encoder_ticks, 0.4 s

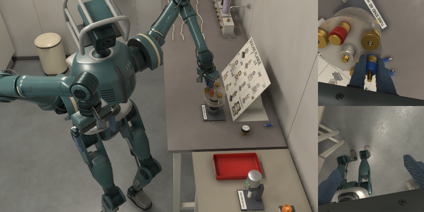R joints -16 139 41 91 -42 101 -148, 387 -280 543, 0 0 -100, 0 -100 0, 110. L joints 32 121 -69 132 -108 55 -61, 203 510 180, 0 26 -97, -100 -1 -1, 17. Torso joints 436. Base. Camera 1047 -600 1337, -54 48 -69, 68 73 -3
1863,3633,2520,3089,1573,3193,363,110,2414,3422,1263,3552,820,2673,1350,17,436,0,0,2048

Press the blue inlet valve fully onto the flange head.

1858,3643,2523,3082,1576,3194,364,110,2404,3397,1246,3530,800,2657,1357,0,435,0,0,2048
